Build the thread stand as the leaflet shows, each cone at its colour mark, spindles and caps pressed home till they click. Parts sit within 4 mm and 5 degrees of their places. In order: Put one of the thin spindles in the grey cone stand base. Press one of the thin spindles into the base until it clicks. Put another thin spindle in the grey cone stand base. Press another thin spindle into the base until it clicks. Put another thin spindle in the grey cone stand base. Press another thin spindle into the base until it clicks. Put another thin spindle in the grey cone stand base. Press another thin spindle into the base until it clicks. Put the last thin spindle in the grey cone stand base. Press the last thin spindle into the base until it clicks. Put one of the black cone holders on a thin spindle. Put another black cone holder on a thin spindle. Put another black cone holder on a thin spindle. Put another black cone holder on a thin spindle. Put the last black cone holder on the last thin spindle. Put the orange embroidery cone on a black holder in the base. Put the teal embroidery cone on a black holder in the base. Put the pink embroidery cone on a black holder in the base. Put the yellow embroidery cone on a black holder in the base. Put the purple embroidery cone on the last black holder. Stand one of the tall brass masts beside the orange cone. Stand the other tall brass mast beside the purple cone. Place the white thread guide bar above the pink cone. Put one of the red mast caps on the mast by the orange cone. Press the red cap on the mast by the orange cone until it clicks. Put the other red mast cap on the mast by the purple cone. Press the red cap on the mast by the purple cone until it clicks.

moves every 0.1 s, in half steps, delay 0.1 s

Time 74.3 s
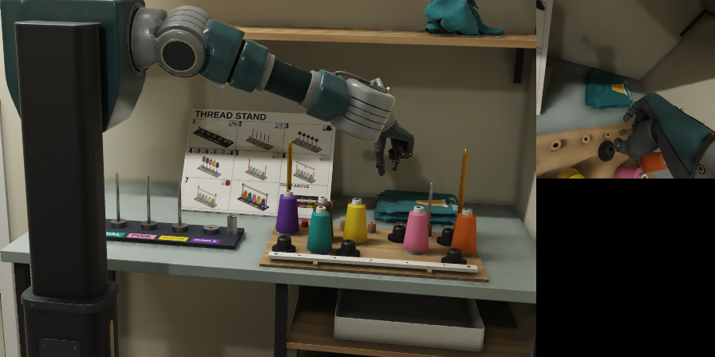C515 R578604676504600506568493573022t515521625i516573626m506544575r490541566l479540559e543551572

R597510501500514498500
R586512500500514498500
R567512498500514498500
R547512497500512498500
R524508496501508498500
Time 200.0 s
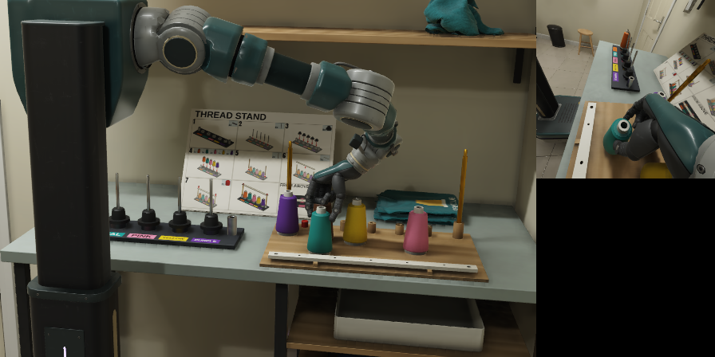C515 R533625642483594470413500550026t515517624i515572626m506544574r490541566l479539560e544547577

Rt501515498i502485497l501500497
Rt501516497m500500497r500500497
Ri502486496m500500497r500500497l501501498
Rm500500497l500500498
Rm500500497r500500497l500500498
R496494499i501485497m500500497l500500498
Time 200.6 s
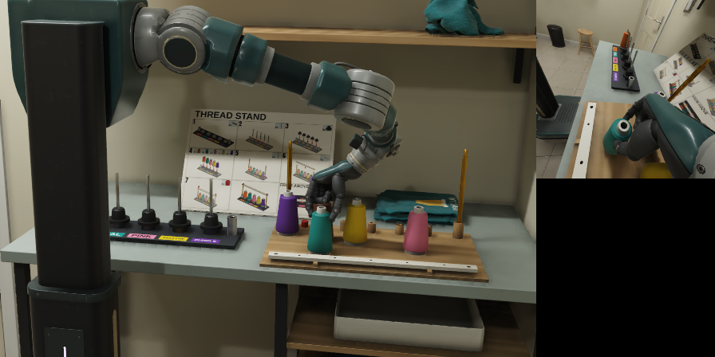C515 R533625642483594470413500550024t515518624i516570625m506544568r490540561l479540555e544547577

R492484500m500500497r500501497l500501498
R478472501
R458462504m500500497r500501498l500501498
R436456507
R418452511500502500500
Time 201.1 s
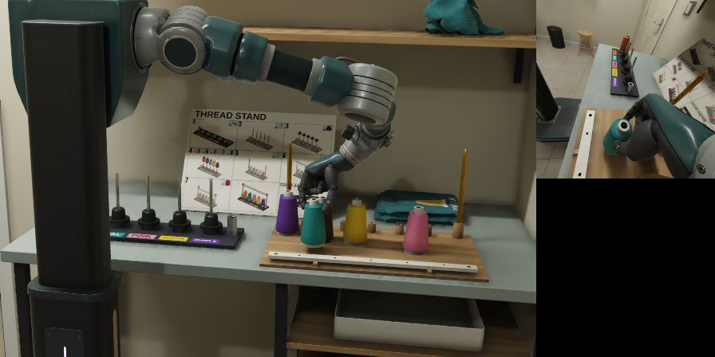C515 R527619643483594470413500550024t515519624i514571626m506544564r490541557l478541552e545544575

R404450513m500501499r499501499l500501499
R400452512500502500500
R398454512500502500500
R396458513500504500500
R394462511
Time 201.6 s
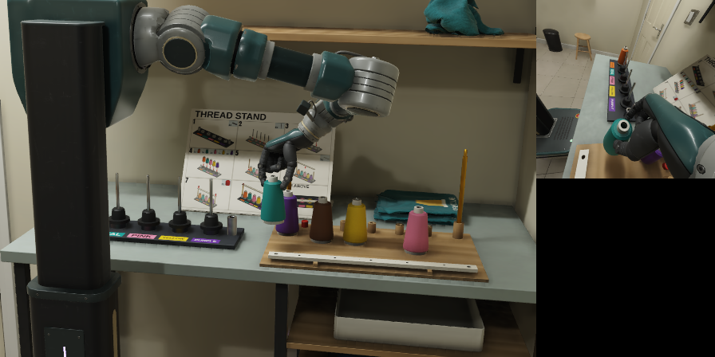C515 R502607648483594471414500551024t515519624i514571626m506545562r490542556l478542551e546541575

R394462511500504500500e494516526
R394462511500504500500
R396462511500506500500
R396462511
R396462513500504500500
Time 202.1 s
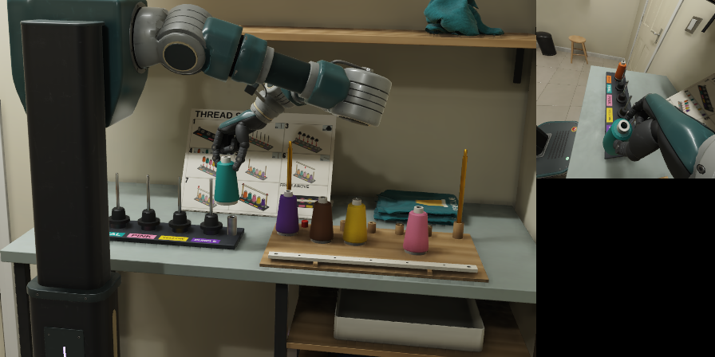C515 R474597651482594471416501555024t515519624i514571626m506545562r490542556l478542551e544546582

R397462515500504500500
R396462519500504500500
R396462521500504502500
R397464525500504500500t500514497r500501499
R398470531500504500500
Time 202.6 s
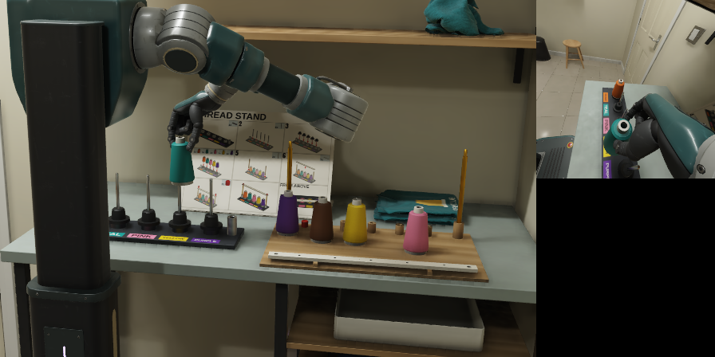C515 R446587657481594472418500557024t515519624i514571626m506545562r490542556l478542551e535557600

R398476537500504500500
R398484539
R397492543500502500500
R404500544500502500500
R415506541
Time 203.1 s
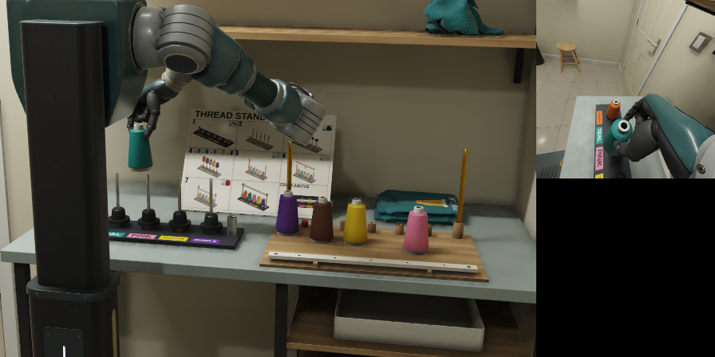C515 R420583668480594472419501559025t515518624i514570626m506545562r490543556l478542551e516564624

R432510535502502501500
R452514524
R472510513
R489504505500502500500
hold
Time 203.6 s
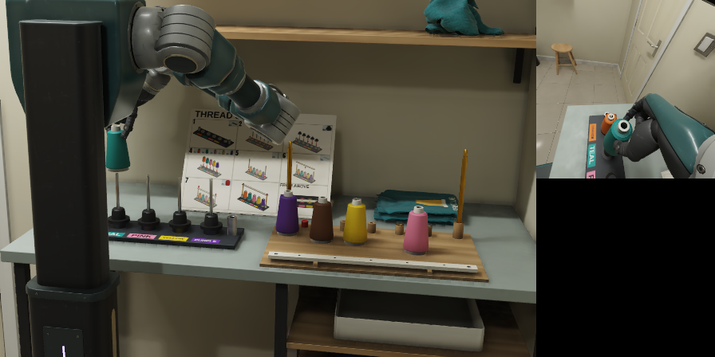C515 R406586676480594472420500560025t515518624i514570626m506545562r490543556l478542551e502566633

hold
hold
R497520497501500504500
R497544497501500506500e509520479
R499568496501500504500e508528473
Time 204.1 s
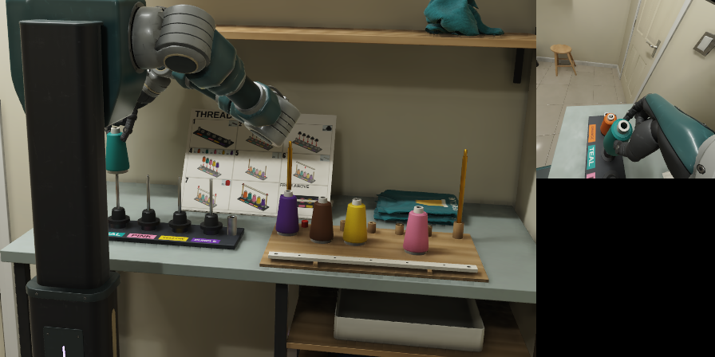C515 R406587676478594473420499560025t515518624i514570626m506545562r490543556l478542551e502567633

R500580498e502530473
R497584497e498532474
R498576499e495526479
R498564499
R498552499
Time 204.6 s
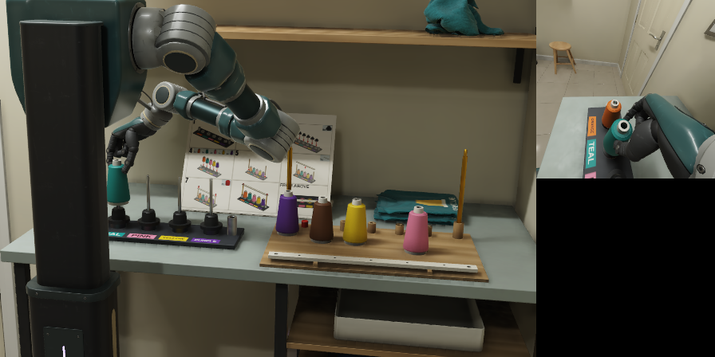C515 R407609676477593473420498560025t515518624i515570626m506545562r490543556l478542551e502574626

R498540499
R498530499
R498516499
hold
hold
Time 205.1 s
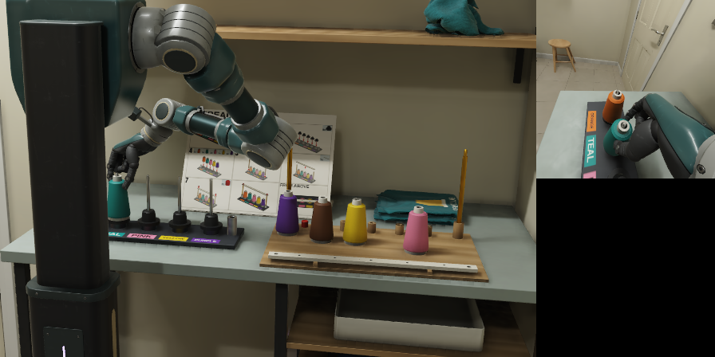C515 R406618676477593473420498560025t515518624i515570626m506545562r490543556l478542551e501578624

R498500499t500511498i502488497
R498502499t500504500i501496500
Rt500499500i500501500
R500500498t500499500i500502500
R500498498t500498500i500502500
R500496498t500498500i500502500
R498490500t500495500i500506500m500499502r500499501l500499501
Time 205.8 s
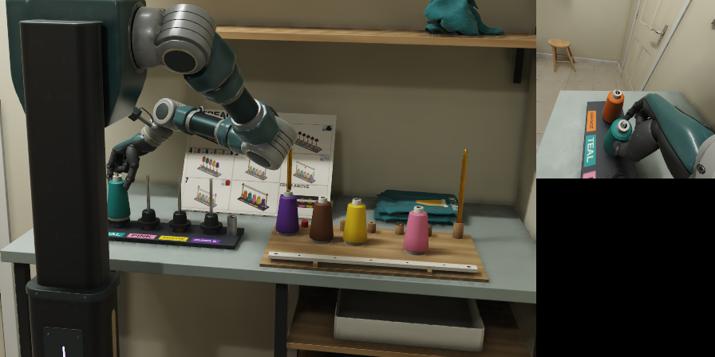C515 R407618676477593473420498560028t515516624i515573626m506545562r490543556l478542551e501578624

R500486500t500491500i500512500m500499506r500499502
Rt500494500m500499508r500498506l501498505
R498496499t500498500i500506499m500499507r500499504l501499503
Rm500500506l501499506
Rr500498503
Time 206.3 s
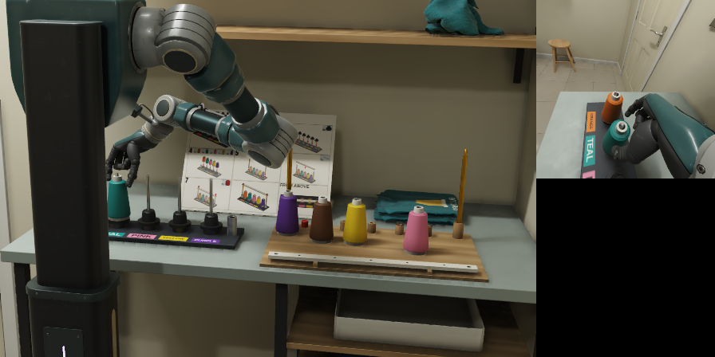C515 R407616676477593473420498560041t515509624i515585626m506543570r490541560l478540555e501577624

Rr500498503l500499504
Rr500499503l500500502e489520488
Ri500499500r500500502e474540476
Re463546468
Rr500501501e459544469
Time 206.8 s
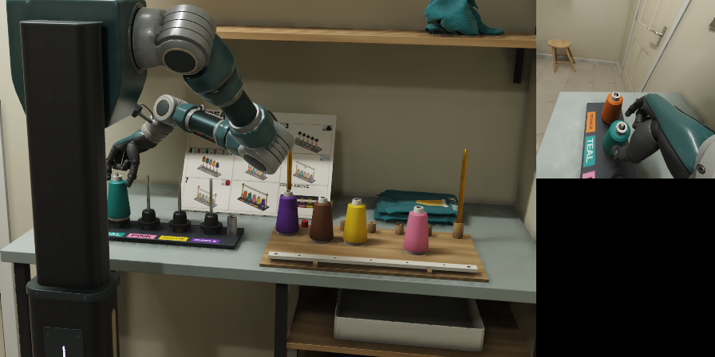C515 R407616676477593473420498560040t515509624i515585625m506544574r490539564l478539559e499581622

Rr500501501e458542469
R500502498500500500500r500501501e460536473
Re476518485
hold
hold
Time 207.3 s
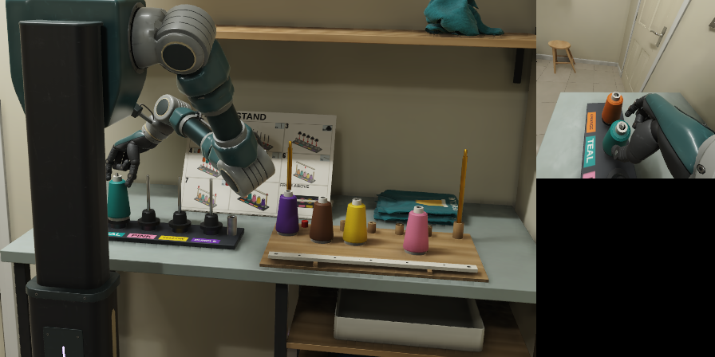C515 R407616676476593473420497560040t515509624i515584625m506544574r490540566l478539560e489591615

R506484499500510500500t500499500i500501500
R514470497500520500500t500494500i500506500
R528460495502528500500
R540460494501532498500
R552462494500536498500
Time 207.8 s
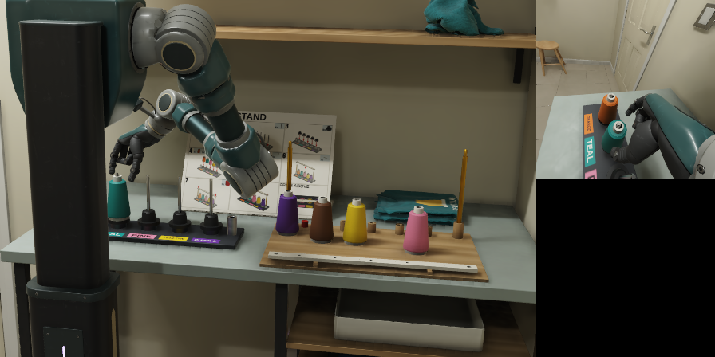C515 R410611676473593476428497570046t515505624i515589625m506544574r490540566l478539560e492591612

R558466492498538500500
R566472492500538500500
R572476491500538498500
R578480489500538498500
R582484489500538498500
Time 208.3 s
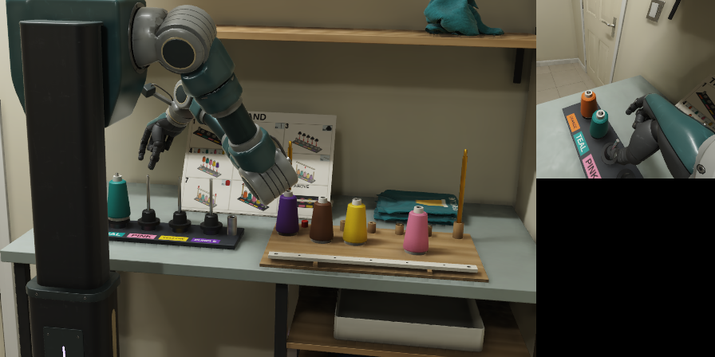C515 R427602675467594487456497590048t515504624i515590625m506544574r490540566l478539560e502591602

R587488485500538498500e537496442
R589490485500540500500
R593492484500540500500
R595494483498538499500
R596496481498538499500
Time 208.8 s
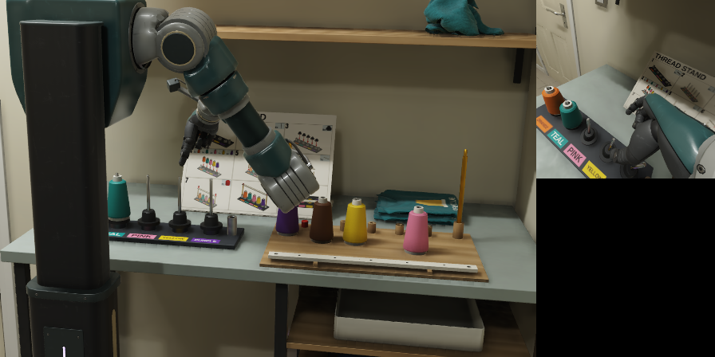C515 R451599672464593499491497600048t515504624i515590625m506544574r490540566l478539560e512589585

R598498480500538498500
R598500480500538498500
R600500480500538500500
R600502480500538500500
R600502480500540498500
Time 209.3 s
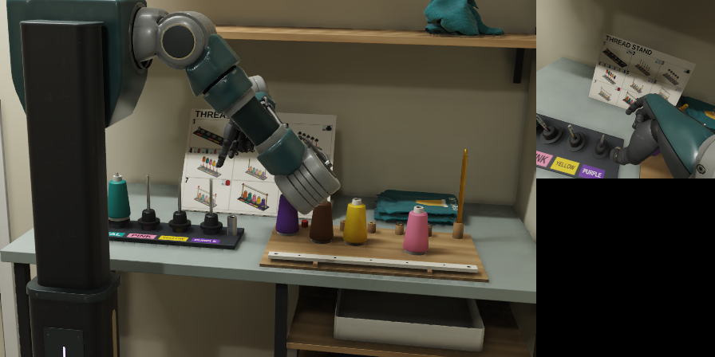C515 R478598667466594511526498596048t515504624i515590625m506544574r490540566l478539560e520584568

R598504478498540499500
R598506478498538499500
R598506480500538498500
R596506479500540500500
R594508479500540500500
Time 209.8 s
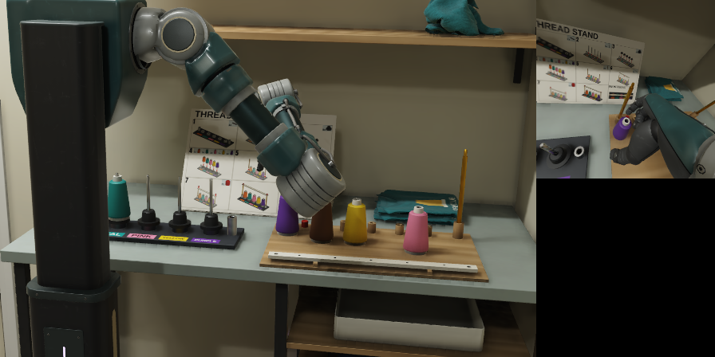C515 R505599662472594521558499581048t515504624i515590625m506544574r490540566l478539560e520582555

R594510479500538498500
R594510481500538498500
R592512480498540500500
R590512480498540500500
R590512482500540498500
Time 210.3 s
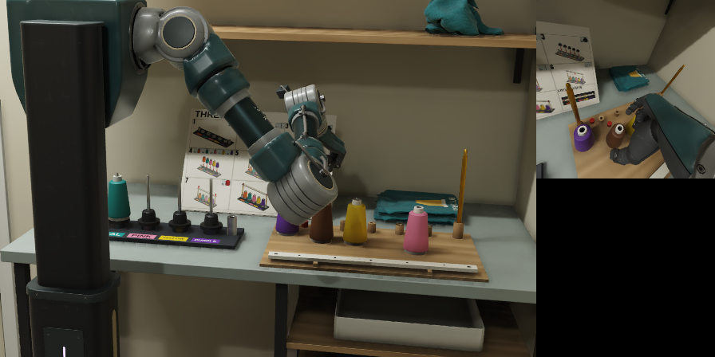C515 R529602658480594529581499558048t515504624i515590625m506544574r490540566l478539560e517583550

R590514482500538498500
R588516483500538500500e501504512
R588516483500540500500e504502517
R588516483500540500500
R588518483498538500500
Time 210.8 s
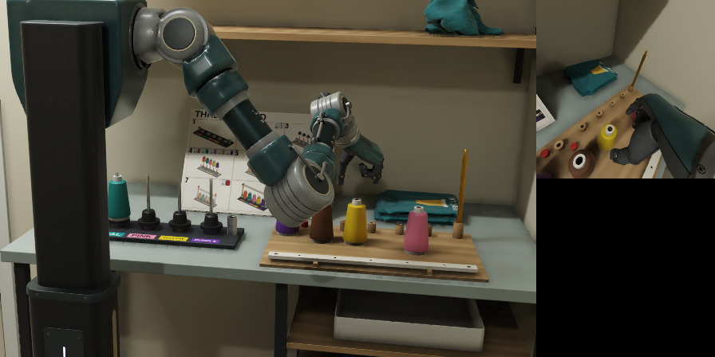C515 R556606653492594534597500522048t515504624i515590625m506544574r490540566l478539560e516585553

R588518483498538499500
R586518483500540498500
R581520485500540500500e511498536
R569518485500536500500
R557514488500534498500
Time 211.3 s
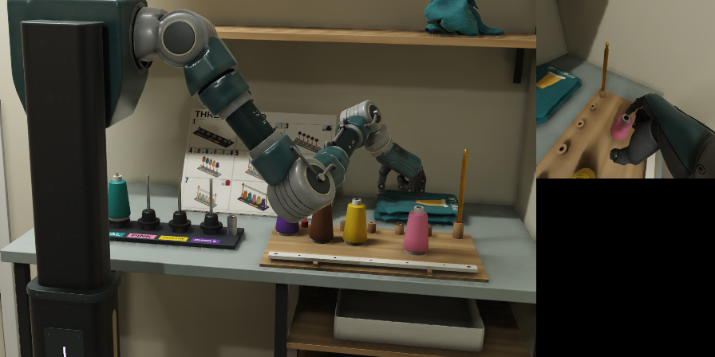C515 R581612648504594534599501487048t515504624i515590625m506544574r490540566l478539560e517586562

R537514491500530498500
R521512495500526500500
R509506496500516500500
hold
R498498499500502498500
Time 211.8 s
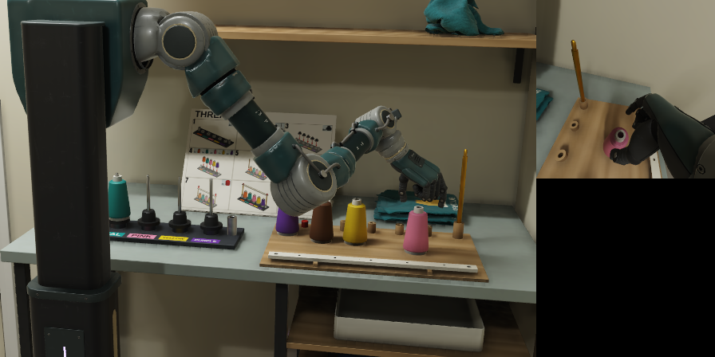C515 R591615647512594532593500463048t515504624i515590625m506544574r490540566l478539560e518587570

R498498499
R498498499500500500500
hold
R498500499t500504500i500495500
R493512498t500506500i500493500
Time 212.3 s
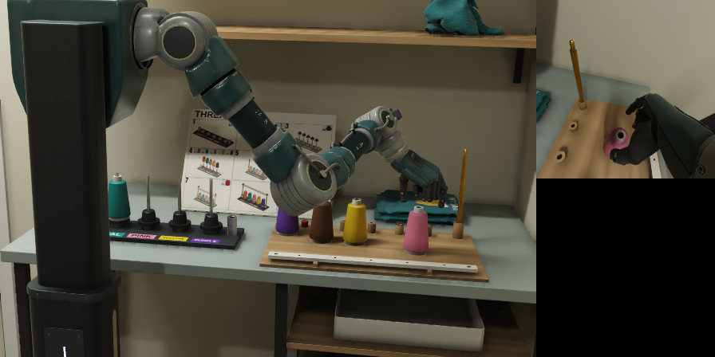C515 R591615647513594532593500462048t515504624i515590625m506544574r490540566l478539560e518587570

R491524496i500493500
R491532496t500505500i500494500
R493532496t500504500i500494500
R495530497t500504500i500495500
R498524499t500504500i500495500
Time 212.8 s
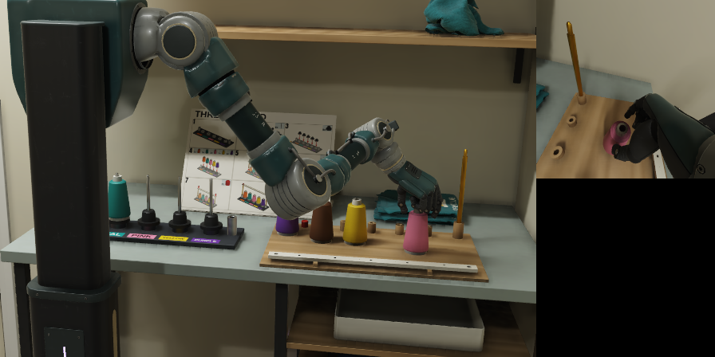C515 R590622646513594532593500462035t515511624i515579625m506544574r490540566l478539560e515588570

R498514499t500504500i500495500
Rt500504500
Rt500504500i500496500
Rt500499500i500496500
Ri500496500
Rt501503500i501499500
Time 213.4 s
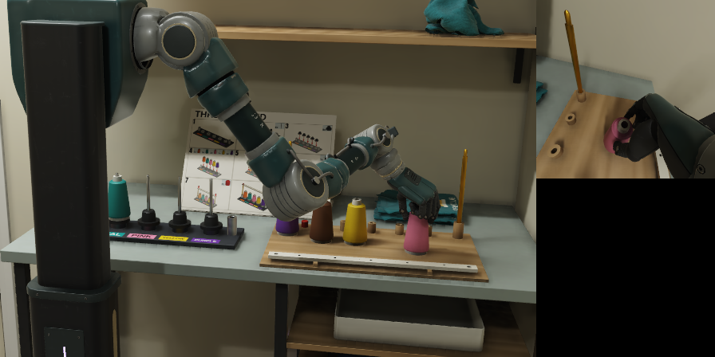C515 R590625646513594532593500462027t515516624i515573625m506544574r490540566l478539560e514589570

Rt501510499i501494499m500500499r500500499l501500499
Rt501515498i501489498m500500497r500500497l501500497
Rt501514498i501487497
Rt501514498i502485497m500500497r500500497l501500497
R498496499t501515498m500500497r500500497l500500498
